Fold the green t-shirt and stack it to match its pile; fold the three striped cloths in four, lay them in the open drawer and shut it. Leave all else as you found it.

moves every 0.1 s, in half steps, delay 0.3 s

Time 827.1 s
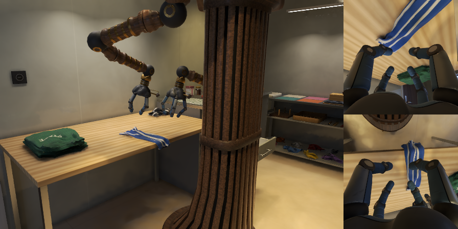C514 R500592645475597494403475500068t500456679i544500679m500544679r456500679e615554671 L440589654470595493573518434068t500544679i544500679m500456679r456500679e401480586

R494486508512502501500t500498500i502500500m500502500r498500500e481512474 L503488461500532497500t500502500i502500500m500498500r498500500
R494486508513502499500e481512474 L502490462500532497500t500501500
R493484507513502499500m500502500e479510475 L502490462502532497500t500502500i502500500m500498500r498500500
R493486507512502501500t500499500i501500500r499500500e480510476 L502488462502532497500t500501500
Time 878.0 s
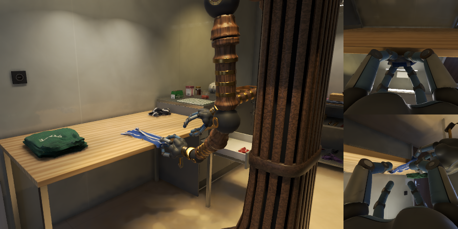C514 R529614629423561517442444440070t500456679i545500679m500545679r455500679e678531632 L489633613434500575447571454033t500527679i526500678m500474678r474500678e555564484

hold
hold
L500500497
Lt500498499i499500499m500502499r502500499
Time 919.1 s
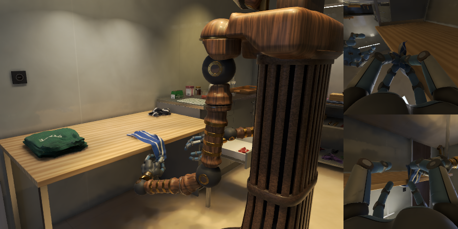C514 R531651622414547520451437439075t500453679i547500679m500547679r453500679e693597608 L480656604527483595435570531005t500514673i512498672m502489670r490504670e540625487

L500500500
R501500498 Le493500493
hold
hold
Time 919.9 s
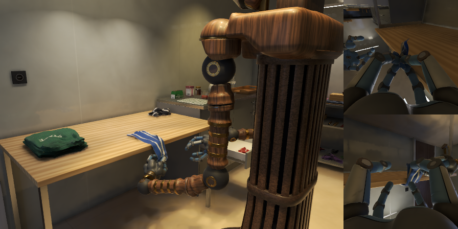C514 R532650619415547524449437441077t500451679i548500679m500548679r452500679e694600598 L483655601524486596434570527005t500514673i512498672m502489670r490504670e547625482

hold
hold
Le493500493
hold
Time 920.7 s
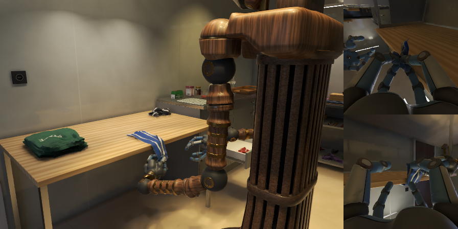C514 R532650619415547524449437441077t500451679i548500679m500548679r452500679e694600598 L483655602525486596434570527005t500514673i512498672m502489670r490504670e544625479

hold
Le493500493
hold
Le493498493
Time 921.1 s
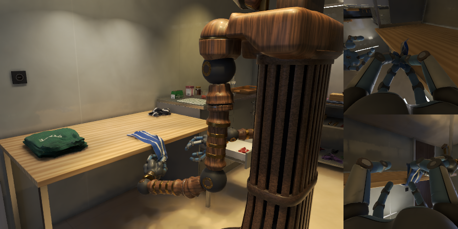C514 R532650619415547524449437441077t500451679i548500679m500548679r452500679e694600598 L483655602524486596434570527005t500514673i512498672m502489670r490504670e543625478

hold
Le491500491
hold
L501498498e490498490
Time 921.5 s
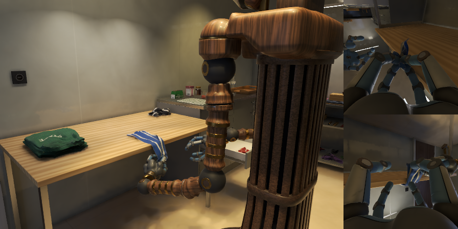C514 R532650619415547524449437441077t500451679i548500679m500548679r452500679e694600598 L483655602524486596434570527005t500514673i512498672m502489670r490504670e542625476

Le489498487
hold
Le490500490
hold
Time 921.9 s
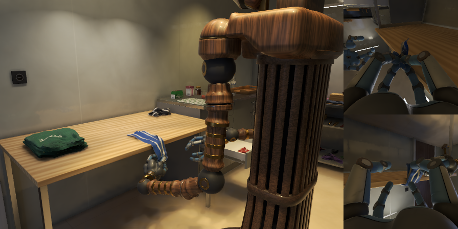C514 R532650619415547524449437441077t500451679i548500679m500548679r452500679e694600598 L483655602524486596434570527005t500514673i512498672m502489670r490504670e540624474

Le486498488
Le484496484
Le485496487
Le485498487
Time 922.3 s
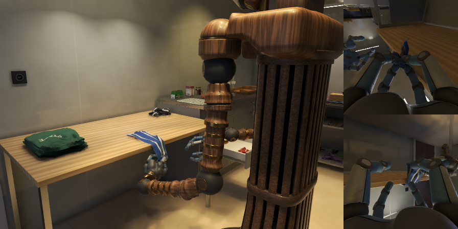C514 R532650619415547524449437441077t500451679i548500679m500548679r452500679e694600598 L483655602524486596434570527005t500514673i512498672m502489670r490504670e538624472

Le483498486
Le483496486
Le482496484
Le480496483
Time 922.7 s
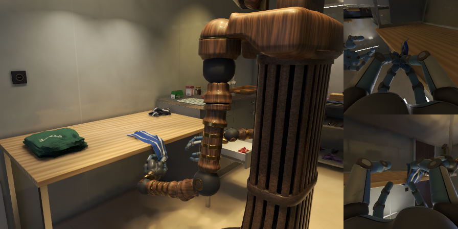C514 R532650619415547524449437441077t500451679i548500679m500548679r452500679e694600598 L483655602524486596434570527005t500514673i512498672m502489670r490504670e535624469

Le479494485
Le477494484
Le476494483
Le474492484
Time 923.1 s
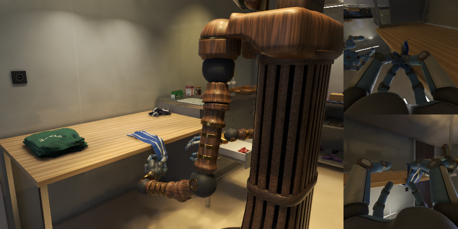C514 R532650619415547524449437441077t500451679i548500679m500548679r452500679e694600598 L483655602524486596434570527005t500514673i512498672m502489670r490504670e531623465

Le474492484
Le474492484
Le473490486
Le472490488
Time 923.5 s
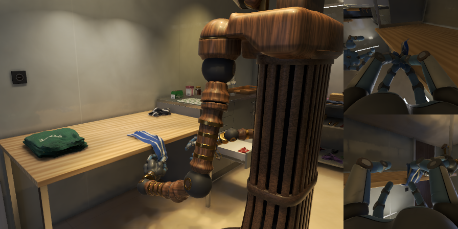C514 R532650619415547524449437441077t500451679i548500679m500548679r452500679e694600598 L483655602525486596434570527005t500514673i512498672m502489670r490504670e525621461

Le470490486
Le472490488
Le472490488
Le471488489
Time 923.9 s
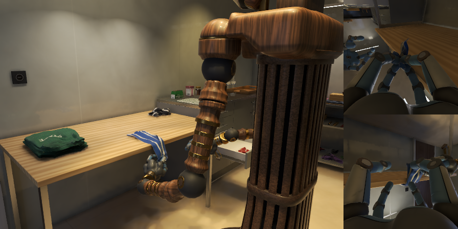C514 R532650619415547524449437441077t500451679i548500679m500548679r452500679e694600598 L483655602524486596434570527005t500514673i512498672m502489670r490504670e519619458

Le471488492
Le471488492
Le471488492
Le472488495
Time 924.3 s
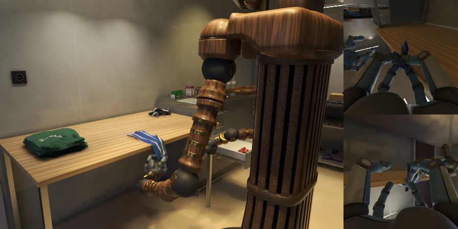C514 R532650619415547524449437441077t500451679i548500679m500548679r452500679e694600598 L483655602524486596434570527005t500514673i512498672m502489670r490504670e512617455

Le472488495
Le472488495
Le471486496
Le472486498
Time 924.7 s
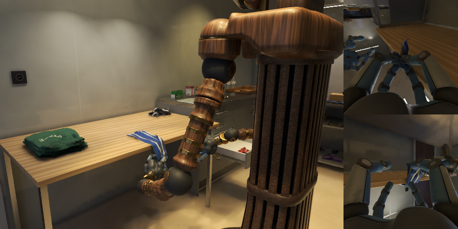C514 R532650619415547524449437441077t500451679i548500679m500548679r452500679e694600598 L483655602524485596434570527005t500514673i512498672m502489670r490504670e506614453

R503498492500504500500t500499500i501500500m500501500r498500500 L502496497496498502500
R508494479500508500500 L506492495486492502500e485480462
R510492473500510500500 L510486490479488502500e486472444
R507494483m500501500 L515486486476488503500e487470442
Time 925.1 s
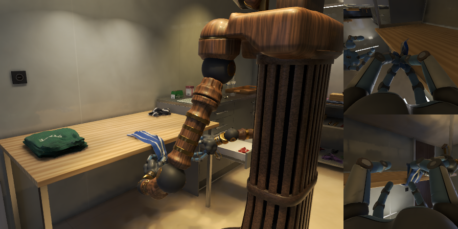C514 R532650619415547524449437441077t500451679i548500679m500548679r452500679e694600598 L483655602524486596434570527005t500514673i512498672m502489670r490504670e500611452

L514488488473488503500e485470448
R500500500 L511488491473486503500e480468456
L511486491475486504500t500480486e474466464
L513486489476488503500
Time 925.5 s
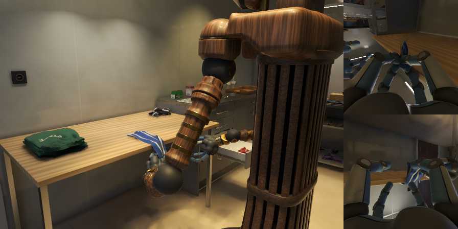C514 R533649615417547529446437444079t500450679i549500679m500549679r450500679e695602589 L484654600517500599431572512005t500514673i512498672m502489670r490504670e497605442

L513486489476488503500r525496482
L513486489475488504500m498526481
L513488492476486503500
L508490496477486498500i471502478
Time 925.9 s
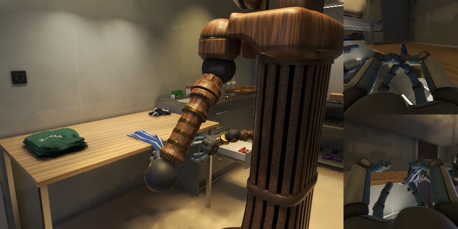C514 R533649615417547528446437444080t500450679i549500679m500550679r450500679e695602589 L486652598507520598430571491004t500514673i512498672m502489670r490504670e492598433

L504490498476486495500r525496481
L503490500475484494500e464484523
L504492501475484494500t500479486e484500523
L506492499476484495500e495512524
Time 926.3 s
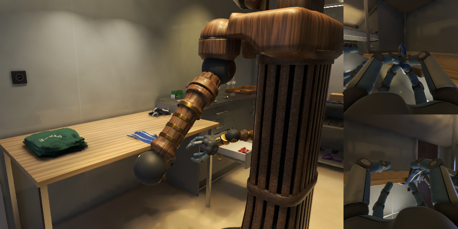C514 R533649615416547528446437444080t500450679i549500679m500550679r450500679e695602589 L488650596496540592432566468004t500514674i512498672m502490670r490504670e482591432

L506492499476484495500e507520525
L504492498476484495500t500479485m498527480e519530528
L506492499476484495500i470502477r526496481e528540532
L504492501476484495500e537548538
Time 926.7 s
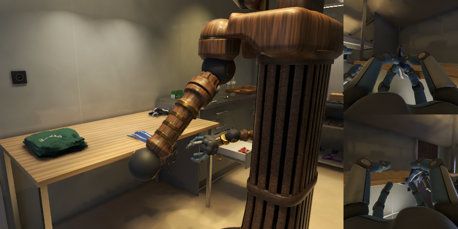C514 R533649615417547528446437444080t500450679i549500679m500550679r450500679e695602589 L488649595487557581440561448004t500514674i512498672m502489671r490504670e477590437

L503492502475484494500e546552545
L504492501475484494500r526496480e556556552
L504492501475484497500e564560558
L502492501475484497500e571562565
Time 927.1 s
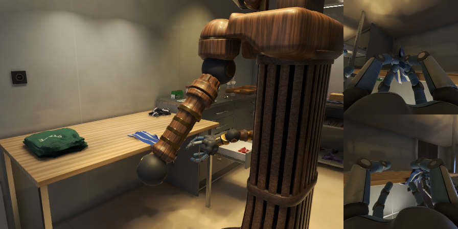C514 R533649615417547528446437444080t500450679i549500679m500550679r450500679e695602589 L489648595481571568450552431004t500514674i512498672m502490671r490504671e483598443

L502492501481486496500e566550562
L502496501490492497500e539526535
hold
L500500497
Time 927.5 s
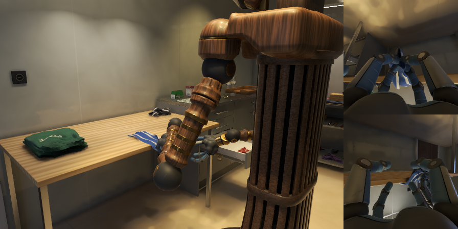C514 R533649615417547528446437444080t500450679i549500679m500550679r450500679e695602589 L490647594478582553459541419004t500514674i512498672m502490671r490504671e496610456

L500500497
hold
hold
R502500501 L500500500
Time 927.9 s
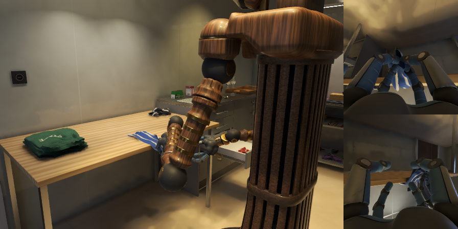C514 R533649615416547528446437444080t500450679i549500679m500550679r450500679e695601589 L490647594478585548462538416004t500514674i512498672m502490671r490504671e501613460

hold
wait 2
R501496498 L501496498
R501490498e498494496 L501490498e502494504
R501478498e498482496 L501478498e502482504
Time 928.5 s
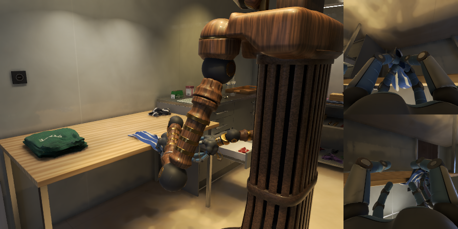C514 R533649615416547528446437444080t500450679i549500679m500550679r450500679e695601590 L490647594478585548462538416004t500514674i512498672m502490671r490504671e501613460

R501468498e497470498 L501468498e500468503
R500460500e497462500 L501458498e500462503
R500450500e499460504 L500450500e501462506
R501450498e499460504 L500452500e503464507
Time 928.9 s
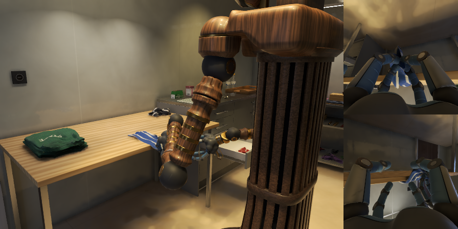C514 R533646615416547528446437444080t500450679i549500679m500550679r450500679e695599589 L490643594478585548462538416004t500514674i512498672m502490671r490504671e501612460

R501458498e499462502 L501456498e502462504
R501460498e497462500 L501458498e500462503
R501462498e497462500 L501462498e499462502
R501464498e497464500 L501464498e500462500
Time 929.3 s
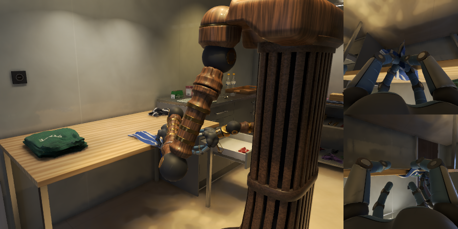C514 R533636615417547528446437444080t500450679i549500679m500550679r450500679e695591589 L490633594478585548462538415004t500514674i512498672m502490671r490504671e502603461

R500462497e497464500 L501462498e502462501
R500462497e497462500 L501462498e502462501
R501460498e497462500 L501460498e500460503
R501460498e499462502 L501460498e500460503
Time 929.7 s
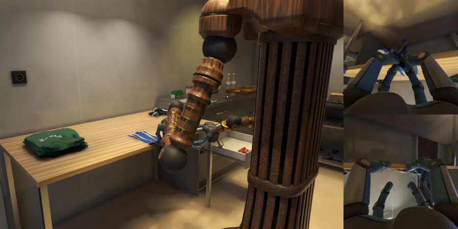C514 R533627615417547528446437444080t500450679i549500679m500550679r450500679e695582589 L490625594478585548462538415004t500514674i512498672m502490671r490504671e501595461

R501460498e499462502 L501460498e500460503
R501462498e498462499 L501462498e499460502
R501462498e498462499 L500460497e499460502
R501460498e499462502 L500460497e500462503
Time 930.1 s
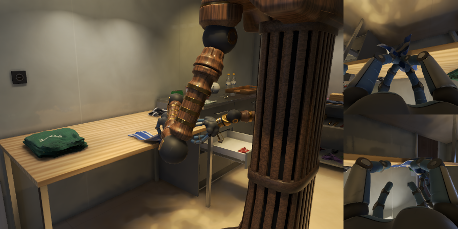C514 R533619615417547528446437444080t500450679i549500679m500550679r450500679e695573589 L490616594478585548462538415004t500514674i512498672m502490671r490504671e502586461

R501460498e499462502 L501462498e500462503
R501462498e497462500 L501464498e500462503
R501470498e497464498 L501468498e500460500
R501480498e497472498 L501478498e498468499
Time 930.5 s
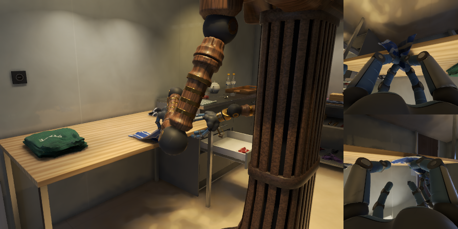C514 R533610615417547528446437444080t500450679i549500679m500550679r450500679e695565589 L490607594478585548462538415004t500514674i512498672m502490671r490504671e501577461

Re498488499 Le500486500
hold
hold
hold
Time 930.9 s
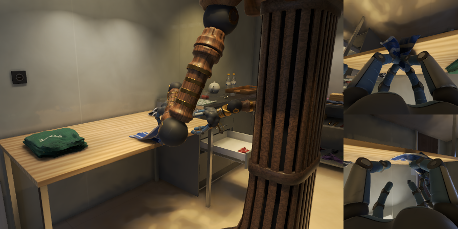C514 R533605615417547528446437444080t500450679i549500679m500550679r450500679e695557589 L490602595478585548462538416004t500514674i512498672m502490671r490504671e501569460

hold
hold
hold
R500502486502502501500t500501500m500499500r501500500 L502508494506512502500e500492473
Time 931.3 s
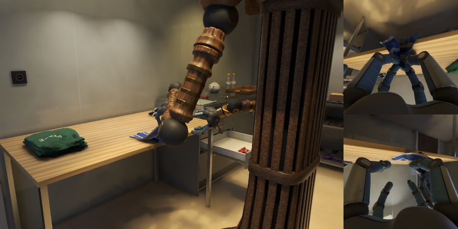C514 R533605615416547528446437444080t500450679i549500679m500550679r450500679e695557589 L490602595478585548462538416004t500514674i512498672m502490671r490504671e501569460

R500508473502504501500i499500500 L504518488512522504500e498484444
R498510464502504501500t500504499i494500498m500494498r506500498 L504520483515526503500e484474437
R498512464t500502500i498500500m500498500r503500500 L506522485515528503500e468464441
R499512467502502501500t500504499i495500498m500495498r506500498 L506522487513528502500
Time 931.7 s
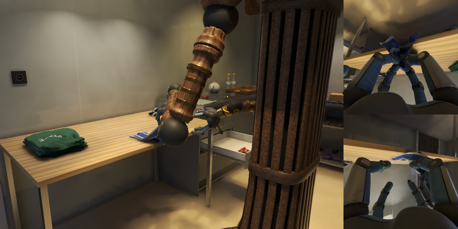C514 R533605614417547529445437444079t500451679i549500679m500550679r450500679e695557587 L490603595479584550459539418004t500514674i512498672m502490671r490504671e501568458

R499512470500504503500t500501501i500500501m500500501r500500501 L506522487514528500500
R500512468t500503499i495500499m500496499r504500499 L506522487516526502500
R499510470500502503500t500500501i501500501m500501501r499500501 L505520486513524502500
R501506481 L504510491509516501500e486480478
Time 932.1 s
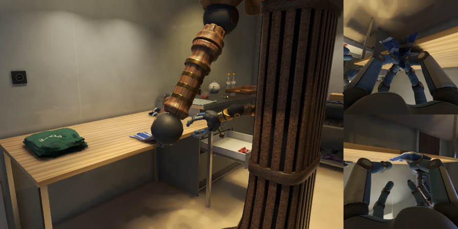C514 R533608606417545532445438445071t500454678i545500678m500545678r455500678e694559577 L492608592490577563441546434004t500514674i512498672m502489671r490504671e496561445

R502502494500500500500 Le520508489
Rt500499500 Le538522498
Le544524500
Le545524502
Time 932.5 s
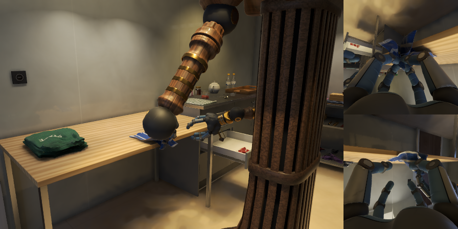C514 R532610601417544534445437446071t500455679i545500679m500545679r455500679e693560569 L493612590498571570432550447004t500514674i512498672m502489671r490504671e490554437

Le545524502
R501498498 Le544522504
Le545522505
Le546522508
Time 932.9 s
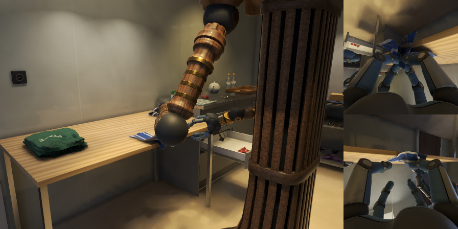C514 R532610602417544533445437446072t500454679i545500679m500546679r455500679e693560569 L493612590498571570432551447004t500514674i512498672m502489671r490504671e500559437

Le543520508
Le543518508
Le544518511
Le542516510
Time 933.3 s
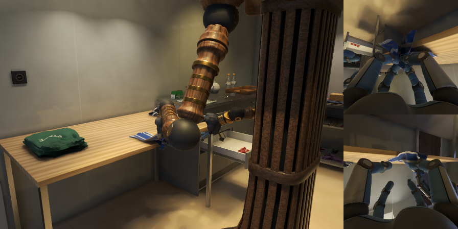C514 R532610601417544533445437446072t500454679i545500679m500546679r455500679e693560569 L493612590498571570432551447004t500514674i512498672m502489671r490504671e510564438

R502500497t500501500i499500500m500499500r502500500 L503500500500504500500e534512507
R502506484500502500500r501500500 L505510493506514502500e503496490
R497512473502502501500 L505520489513522502500
R489514470500502503500r499500500 L503524485518524498500
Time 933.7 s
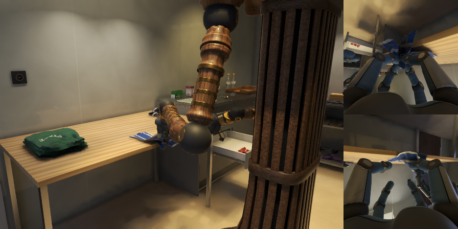C514 R532610601417544533445437446072t500454679i545500679m500546679r455500679e693560570 L493612590499571571431551448004t500514674i512498672m502489671r490504671e519568440

R484518474500502503500e480510469 L502524484520524497500
R482522477502504501500e476512471 L502526484519522494500
R482522477e475512470 L500526486519522494500e435464481
R482522477500502503500e476510468 L500526486521522495500e457478492
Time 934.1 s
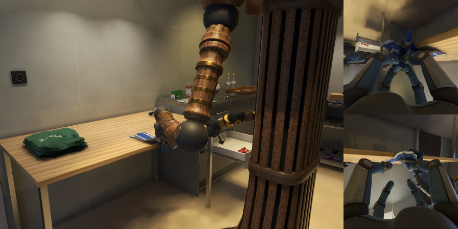C514 R531613596417543535444436447070t500455679i545500679m500545679r456500679e691561563 L494616588510563577424555465004t500514674i512498672m502489671r490504671e516565435

R482520477e478510469 L500524486521522495500e493500503
R483520476500502503500e476510468 L502524487518522496500e523520516
R486520478e478508472 L504522491518520496500e527524524
R492510487 L503512495512512496500
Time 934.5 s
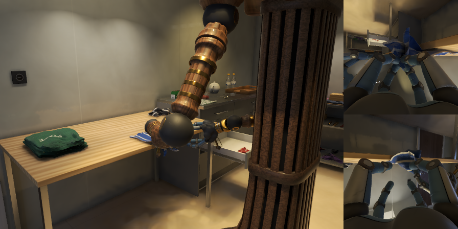C514 R526618591417542537444436447070t500455679i545500679m500545679r455500679e686564556 L495622585526551582423562486004t500514674i512498672m502489671r490504671e504558431

R498502496
L503498500502502501500
hold
hold
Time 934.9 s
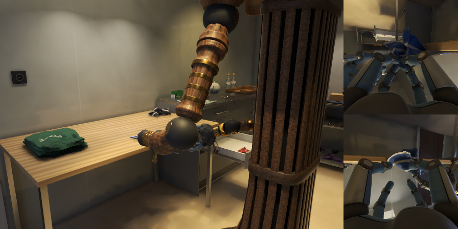C514 R523621588417541538444436447070t500455679i545500679m500545679r455500679e681565550 L495625584537541583424565502004t500514674i512498673m501489671r490504671e508562435

hold
hold
L503498500
R504498501 L504498501
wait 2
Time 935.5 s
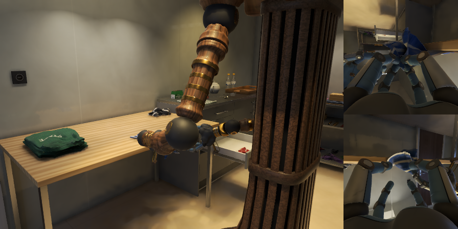C514 R523622588417541538444436447070t500455679i545500679m500545679r455500679e681565550 L495625584537541583424564503004t500514674i512498673m501489671r490504671e508562435

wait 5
L501500498496498488500
L500500497496496475500
L500500497495496469500
L500500497495496469500e496504512
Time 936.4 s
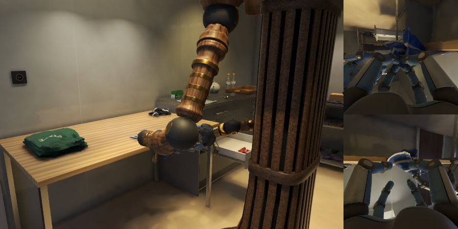C514 R523621588417541538444436447070t500455679i545500679m500545679r455500679e682565550 L495625584537541583424564503004t500514674i512498673m501489671r490504671e508563435

L498500499495496469500
L498500499494496471500
L500500497495496472500
L500502497496494470500
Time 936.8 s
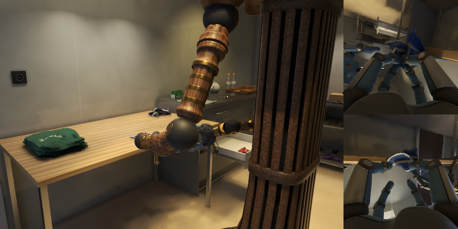C514 R523621588417541538444436447070t500455679i545500679m500545679r455500679e682565550 L495625583543535583439579498004t500514674i512498673m501489671r490504671e508564438

L501502498495494469500e500506514
L500500497494496471500
L497500498495496472500
L498502499495496472500
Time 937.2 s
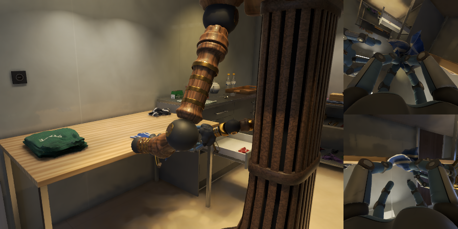C514 R523621588417541538444436447070t500455679i545500679m500545679r455500679e682565550 L494626583547528584460591492004t500513674i512498673m501489671r490504671e509566441

L501502498495496469500
L500500497495496469500e499504512
L500500497495496472500
R503500500 L501502498495496472500
